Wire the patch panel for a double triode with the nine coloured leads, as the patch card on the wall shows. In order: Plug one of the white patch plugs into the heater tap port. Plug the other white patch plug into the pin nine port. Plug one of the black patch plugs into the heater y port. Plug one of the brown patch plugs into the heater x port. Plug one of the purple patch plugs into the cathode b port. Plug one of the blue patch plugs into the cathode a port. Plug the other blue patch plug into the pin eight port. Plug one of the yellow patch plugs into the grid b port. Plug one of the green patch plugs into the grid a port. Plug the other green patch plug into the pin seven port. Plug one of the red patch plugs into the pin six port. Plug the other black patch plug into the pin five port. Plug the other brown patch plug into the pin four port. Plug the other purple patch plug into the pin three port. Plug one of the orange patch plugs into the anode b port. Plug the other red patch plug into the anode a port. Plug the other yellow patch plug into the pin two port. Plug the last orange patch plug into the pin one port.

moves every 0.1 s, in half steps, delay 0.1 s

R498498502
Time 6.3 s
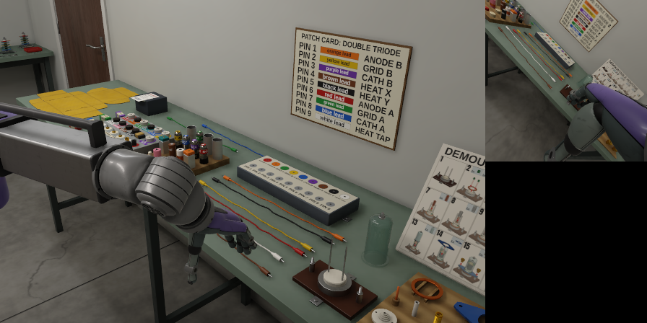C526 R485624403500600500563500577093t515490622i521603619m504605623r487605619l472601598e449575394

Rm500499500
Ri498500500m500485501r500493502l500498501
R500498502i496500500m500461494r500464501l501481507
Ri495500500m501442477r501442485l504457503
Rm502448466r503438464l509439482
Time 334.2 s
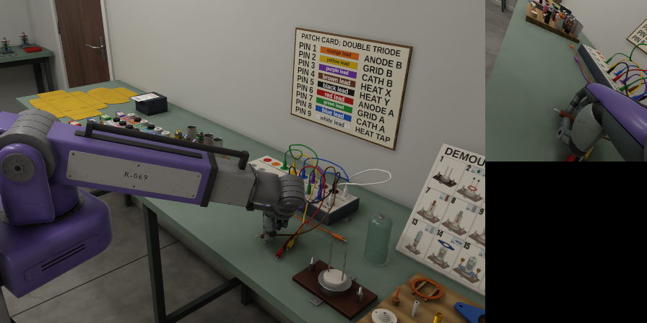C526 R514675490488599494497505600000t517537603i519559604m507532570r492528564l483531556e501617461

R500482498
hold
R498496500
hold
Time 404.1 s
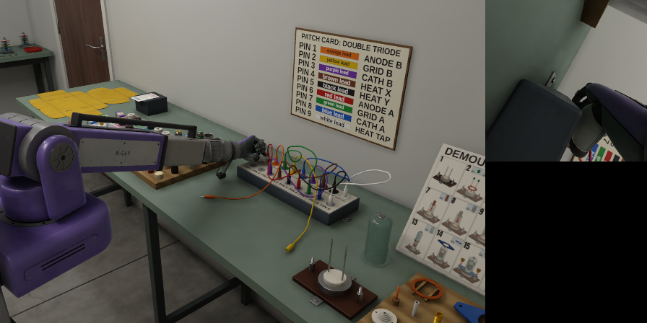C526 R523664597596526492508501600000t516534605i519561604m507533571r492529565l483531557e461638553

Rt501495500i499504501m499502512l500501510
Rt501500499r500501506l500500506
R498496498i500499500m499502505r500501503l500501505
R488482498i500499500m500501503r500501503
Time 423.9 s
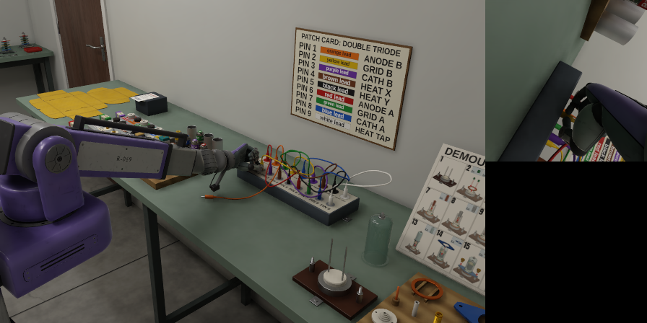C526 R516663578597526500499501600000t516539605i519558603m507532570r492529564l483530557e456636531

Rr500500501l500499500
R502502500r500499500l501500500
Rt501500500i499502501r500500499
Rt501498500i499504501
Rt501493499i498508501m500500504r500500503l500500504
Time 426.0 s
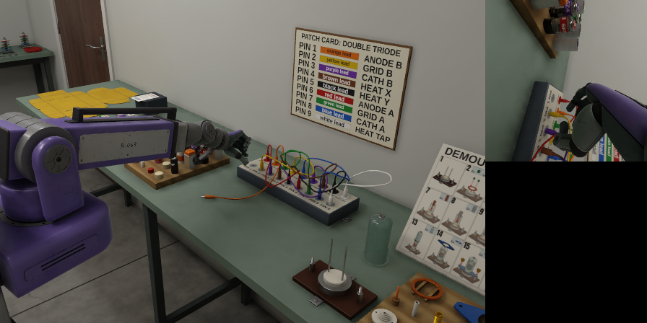C526 R503653569574568503500497600007t518529604i518567606m506536586r492531579l482533571e454611520

R488500480485488564500
R491502476480486572500
R491502472476486579500
R487506468476490579500
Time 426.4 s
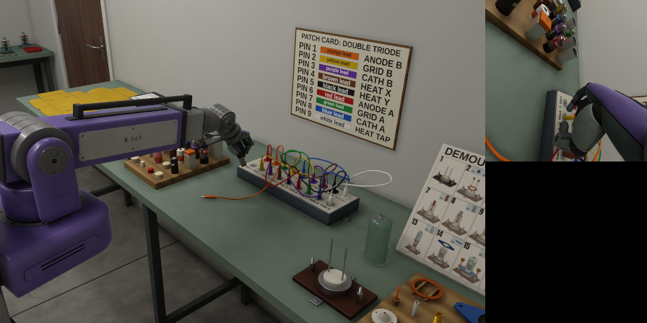C526 R499655565540592498492506599007t518529604i518567606m506536586r492531579l482533571e468602520

R477514449488508568500
R464522429505532546500
R458524421509540528500
R462522431508534516500
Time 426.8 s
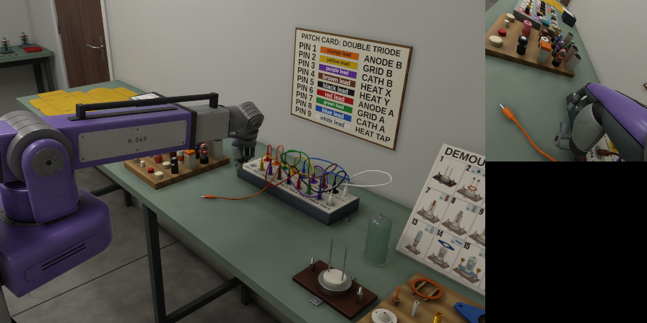C526 R493658555496600491492509599007t518529604i518567606m506536586r492531579l482533571e482602516

R475514459502520508500
R488506482
R498500496500502500500
hold
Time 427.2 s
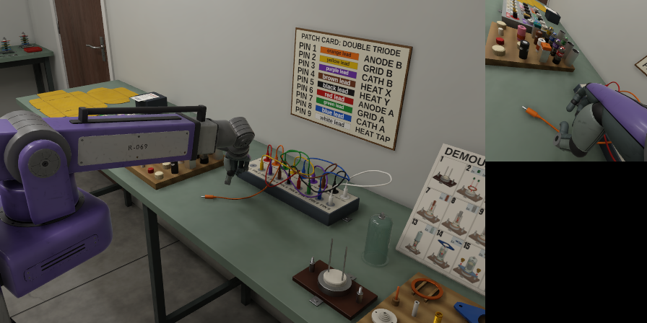C526 R487661546487599496509505599007t518529604i518567606m506536586r492531579l482533571e476606505

hold
R480510502500496500500
R458524507502490500500
R440542513506486498500
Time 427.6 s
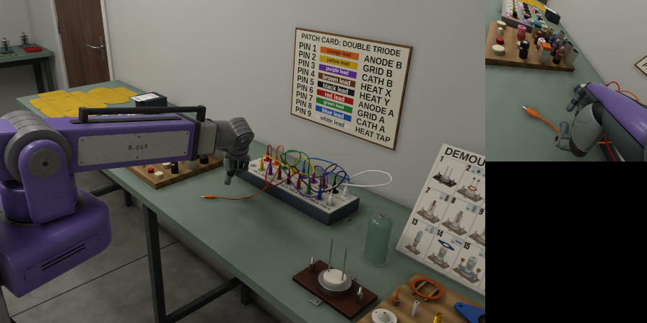C526 R486662546487599496508505600007t518529604i518567606m506536586r492531579l482533571e475606505

R434554515510484498500
R446560509508486500500
R470554499
R488542496
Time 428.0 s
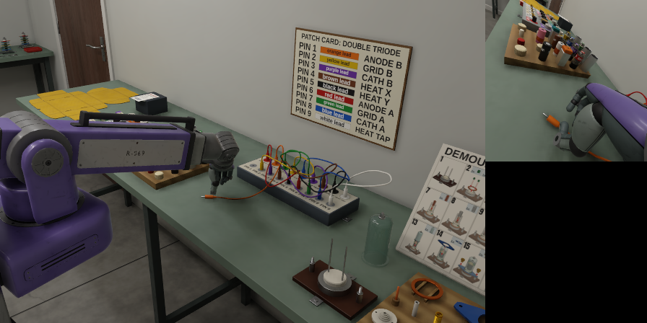C526 R474672549488599499498500600007t518529604i518567606m506536586r492531579l482533571e467615505

R496528498
R500514498
hold
hold
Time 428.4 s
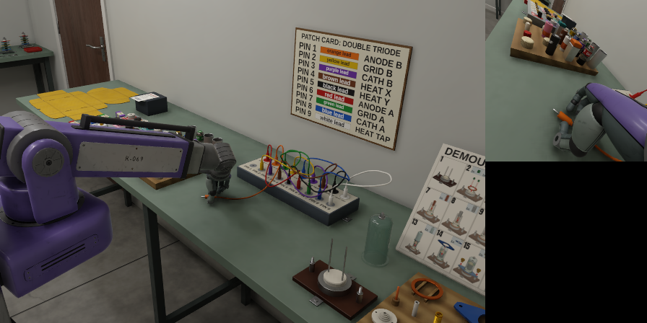C526 R473678549488599500497500600007t518529604i518567605m506536586r492531579l482533571e466621505

hold
R500504500t500501500i500499499r500500499
R500506500t500503499i500496498m500500498r500499497l500499498
R500506498t501506498i501494498m500498496r500499496l501499496
Rm500498496r500499496l502499496
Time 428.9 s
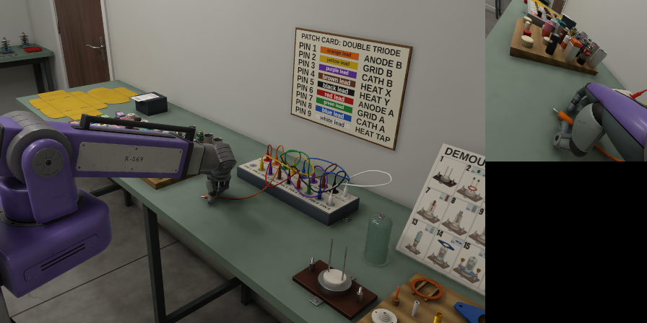C526 R473679549488599500497500600005t518530603i518565604m506536585r492531577l482532570e466621505

Rt500505499i500496499m500498496r500499496l502500496
Ri500497499m500498496r500499496l502500496
Rt500503500i500497499m501499496r500499496l501499496
Rt500503500i500497499m501499496r500499496l501499496
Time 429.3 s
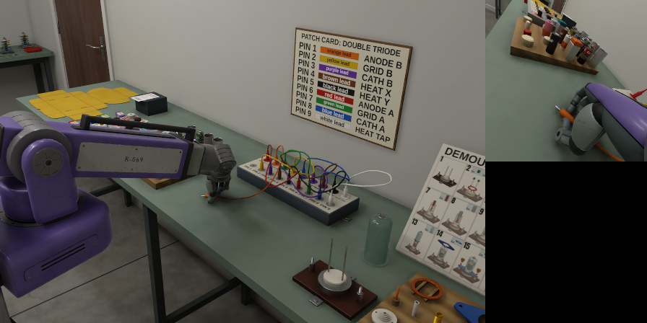C526 R473679549488599500497500600000t518536602i519560603m506533580r492530573l483531564e466621505

R500500500t500504500i500496499m500499496r500499496l500499496
R500496500i501496499m500499496r500499496
R500494500t500504499i501495499m500499496r500499496l500500497
R500490498t500505498i501495498m500500496r500499496
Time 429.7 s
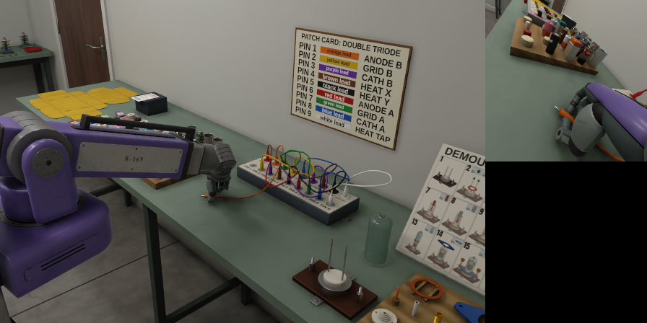C526 R473679549488599500497500600000t518536603i519559603m507532575r492529569l483530559e466621505

R500484498t501506498r500500496
R500476498i501495497m500500497l500501499
R500472500
R500472500
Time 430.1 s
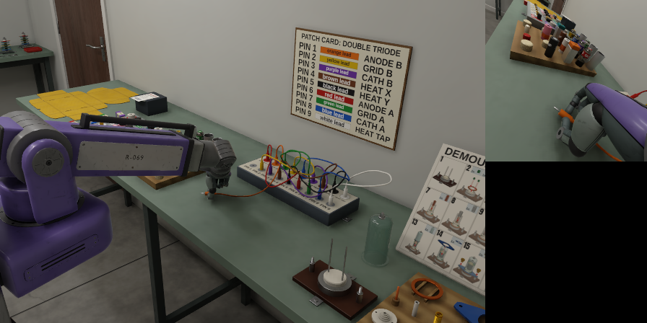C526 R473675549488599500497500600000t518537604i519559603m507532571r492528565l483531557e466619505

R500476498t501506497m500501499r500501497
R500482498
R502488498
hold
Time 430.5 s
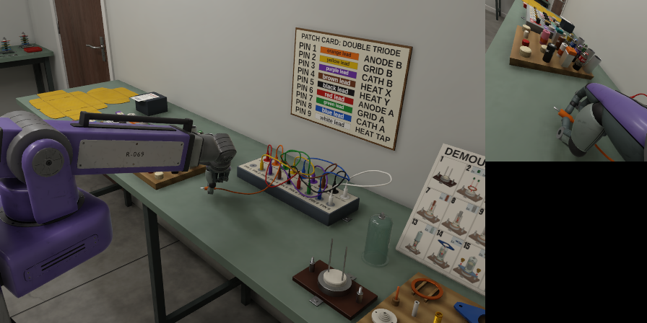C526 R473671549488599500497500600000t518537604i519559603m507533570r492529564l483531556e465615505

hold
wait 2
R500484504502500498500
R504466510504498494500
R510448522508496486500
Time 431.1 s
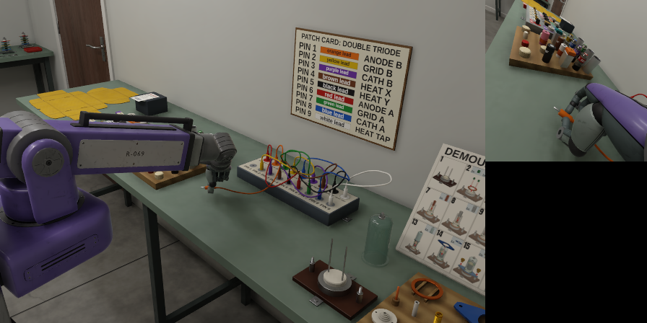C526 R473670549488599500497500600000t518537604i519559603m507533570r492529564l483531556e465614505

R517440536510494478500
R521440546509492470500
R525442553509490462500
R531448557509492454500
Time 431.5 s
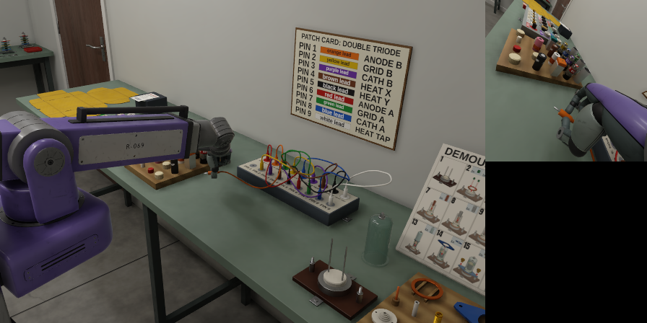C526 R476659556502600505493495600000t518537604i519559603m507533570r492529564l483531556e464606508

R535458557507496448500
R535472553507502444500
R533482549509506440500
R527490541509510440500t501506496i500495498
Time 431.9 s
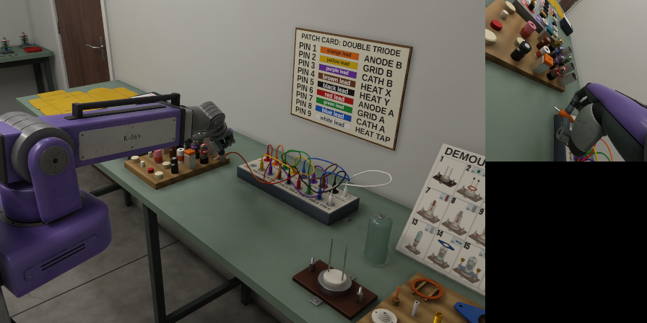C526 R484651568535593510487494599000t518537604i519559603m507533570r492529564l483531556e458601516

R523494531507512442500
R516498520505510448500
R512500512503508456500
R510502506503508462500
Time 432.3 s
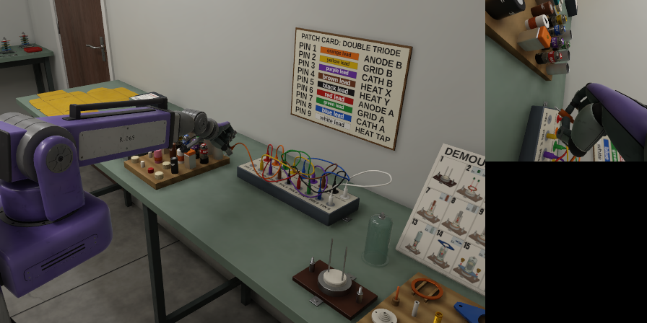C526 R490648575569572510492493599000t518538603i519559604m507533570r492529564l483531556e448606521

R512500504501506462500
R512498502497506460500
R516500500495506460500
R530502507493506456500
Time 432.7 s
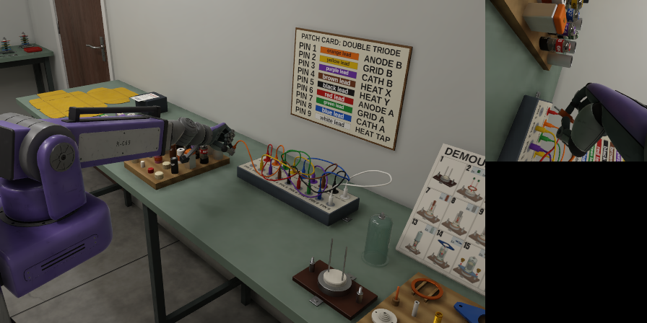C526 R493648576586551507495495600000t518538603i519559604m507533570r492529564l483531556e442614524

R546504519489508450500
R557510533489508458500
R561514541493508472500
R555518535496506486500
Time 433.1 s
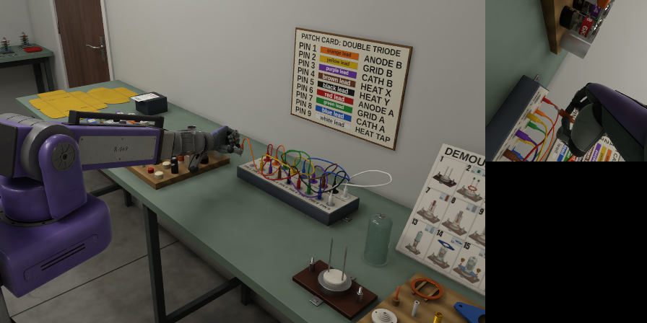C526 R501648580597523500499502600000t518538603i519559604m507533570r492529564l483531556e443624531

R541518527
R524512513
R510504504
hold
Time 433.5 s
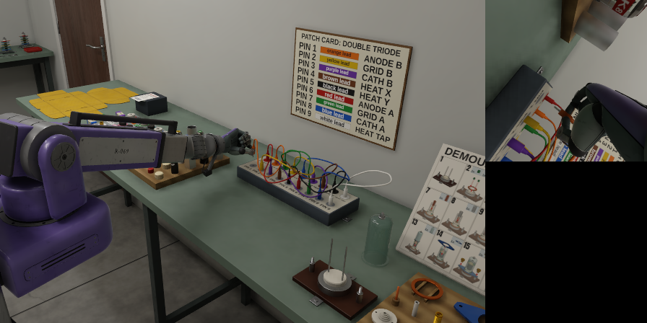C526 R510652586598517497502504600000t518538603i519559604m507533570r492529564l483531556e449629539

hold
R500518494
R500536494
R502536494
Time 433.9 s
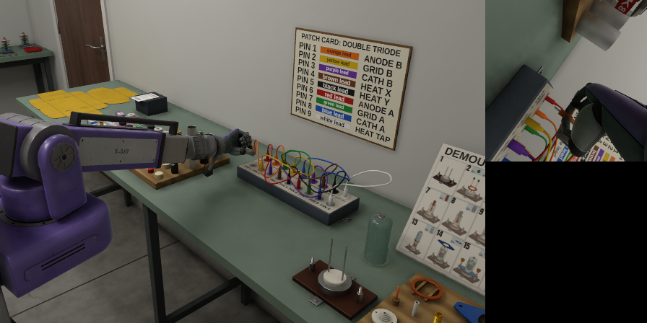C526 R510653586598517497502504600000t518538603i519559604m507533570r492529564l483531556e450630539

R502522496
R500512498
R500508498
R500506498
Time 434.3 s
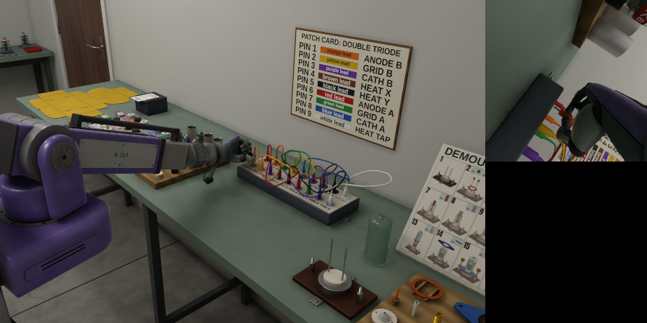C526 R511659585598517497502504600000t518538603i519559604m507533570r492529564l483531556e450635539

hold
R500502498
R500500498
Rt501504498i501496498
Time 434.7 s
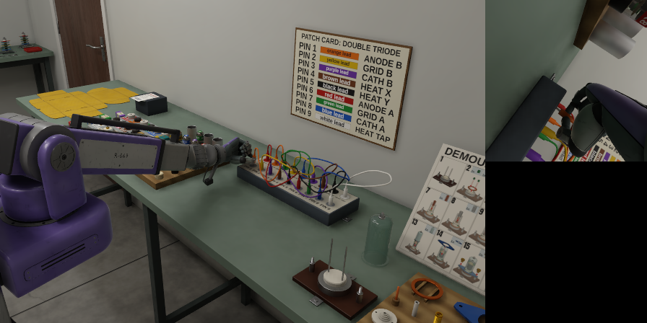C526 R511660585598517497502504600000t518538603i519559604m507533570r492529564l483531556e450636539

Rt500502499i500498499m500500503r499500501l501500503
Rm500500505r499500503l501500505
Rm500500506r499500503l501500505
Rr500500502l501500504
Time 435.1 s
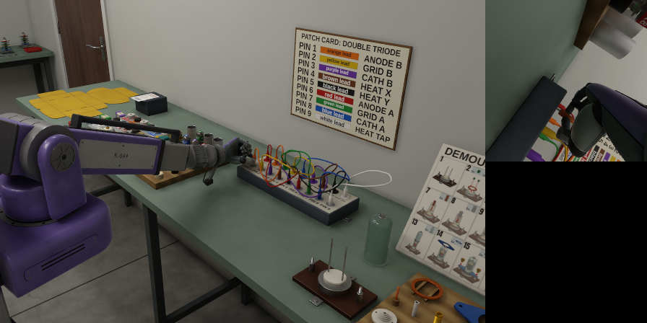C526 R511660585598517497502504600000t518537603i519560604m507533572r492529566l483531558e450636539

Rt501506497i501494497m500501503r500500502l500500504
R498500498t502511494i502489494m500501501r500500499l501500502
R496500498t502514492i503486491m500500498r500500497l501500499
R496500498m500499496l501500497
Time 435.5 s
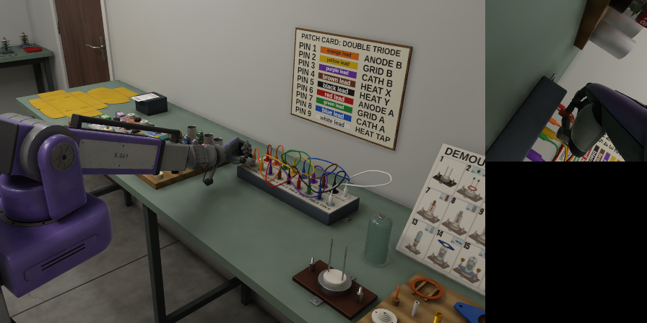C526 R510660585598517497502504600000t518538603i519559604m507533577r492529570l483531562e450636539

R498502498500502502500t502515491m500499496r500499496
R500504498500502504500m500500496r500500496l500500498
R500506498500500506500t502517488i503485490
R500508498500500508500t503520485i504482487m500500498r500500497
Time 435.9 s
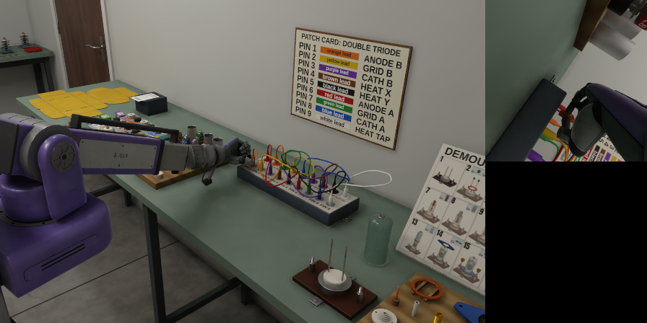C526 R510661585598519496503504600000t518538603i519558603m507532572r492529566l483531558e449636539

R500510498500500508500t504522483i505480485
R502510498500500508500t504525480i505478482l501500500
R502510496500500506500t505527476i506477479
R502512496500500506500t506528474
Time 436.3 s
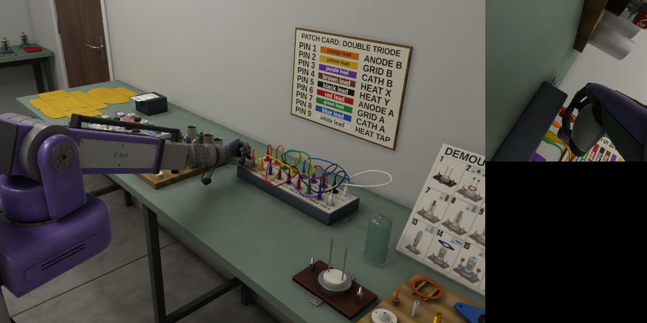C526 R510662586597524496503504600000t517539604i519557603m507532570r492529564l483531557e450636540

R502514496i506477479
R502516496
hold
R502510496
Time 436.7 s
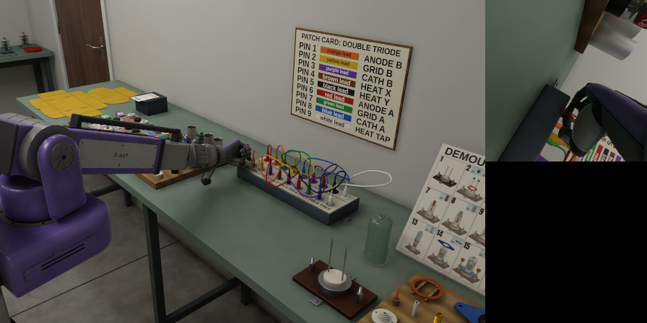C526 R510664586597526496503504600000t516539604i519557603m507532570r492529564l483531557e450636540

hold
Rt506527476i506476478
hold
Rt505522483i505480484
R502506496t502508495i502492495r500500499
R502502496t500499500i500500499r500500501
Ri500501500r499500500
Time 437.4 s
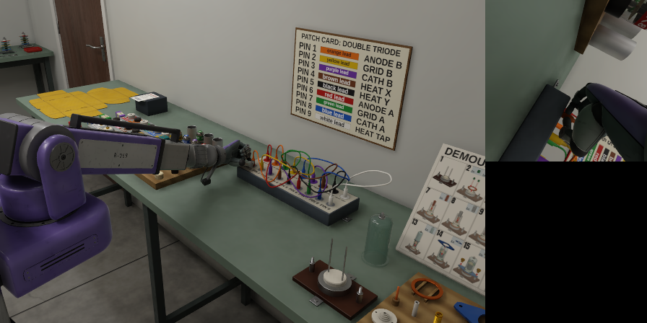C526 R509664586596526496503504600000t515539604i520558603m507532570r493529564l483531557e450636540

Rt500499500r500500499
Rt501499500r500500499
Rt501497501i500502501
Rt501492500i499506501m500501505r500500503l500500502
Rt501490500i498509502m499502510r499499505l500500505
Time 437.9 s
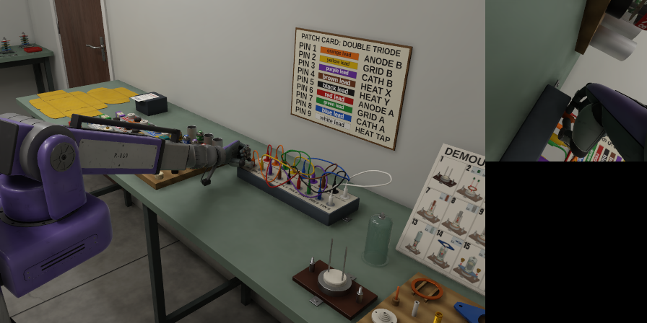C526 R509664585596526496503504600000t516537604i519560603m507532570r493529564l483531557e450636539

R502498498t501494500i498508502m499502511r499501509l500499507
Rt501498500i499503501m499502510l500501509
Ri500499500m500502507l500501506
R498496498m500501503r500501503l500501504
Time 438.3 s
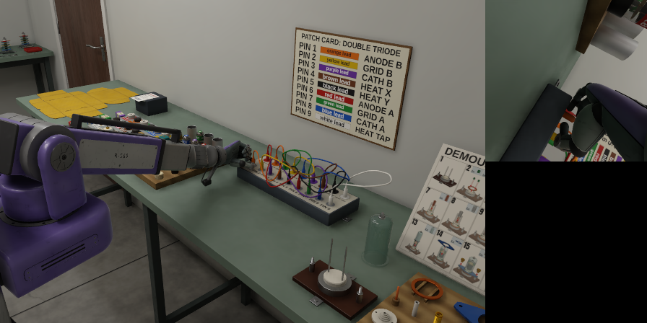C526 R510664585596526496503504600008t517528604i517569606m506534582r492529573l483530564e451636539

R490484498m500501503r500501503
R480468498m500501502l500501502
R466444497l500501502
R454424497500498498500r499501501l500501502
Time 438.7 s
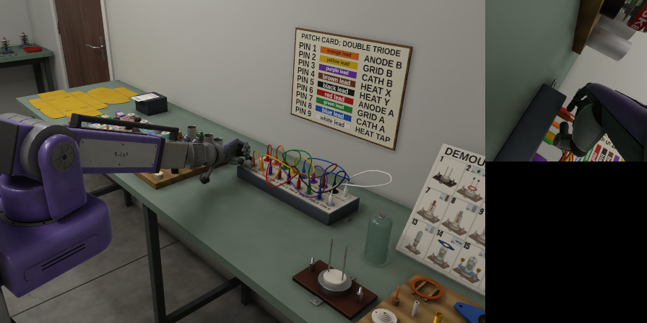C526 R508662585596526496503504600007t517529604i518567605m506536586r492530577l482531568e449634539

R448410491l500501502
R450404483498500500500
R452402479498502502500
R457406477
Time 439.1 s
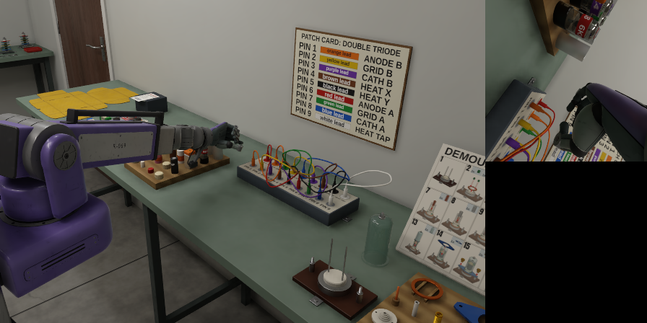C526 R498645584597526497502505600007t517529604i518567605m506536587r491531578l482532570e440619536

R464424479
R474442483502500498500
R486468492
hold
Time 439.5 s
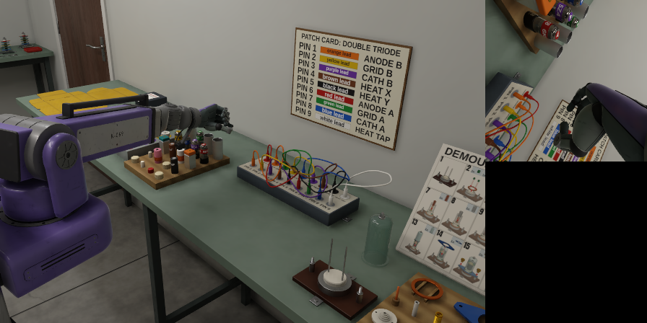C526 R490629580596526496502505600007t517529604i518567605m506536587r491531578l482532570e433606531

hold
hold
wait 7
R500498496
hold
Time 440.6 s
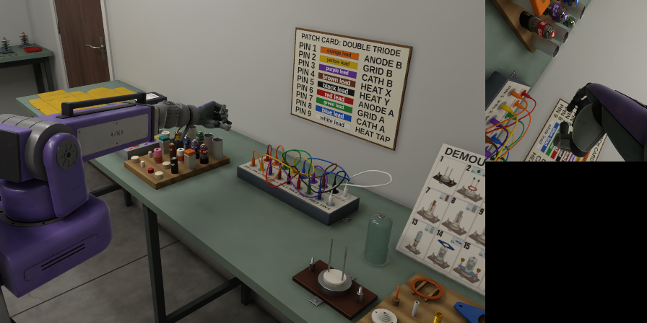C526 R490628580597526496502505600007t517529604i518567605m506536587r491531578l482532570e432605531

hold
hold
hold
hold
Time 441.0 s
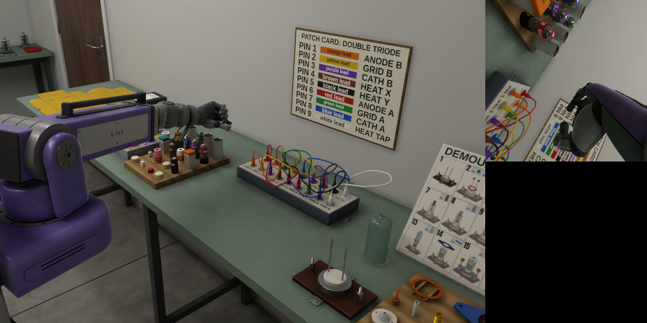C526 R490628580597526496502505600007t517529604i518567605m506536587r491531578l482532570e432605531

done
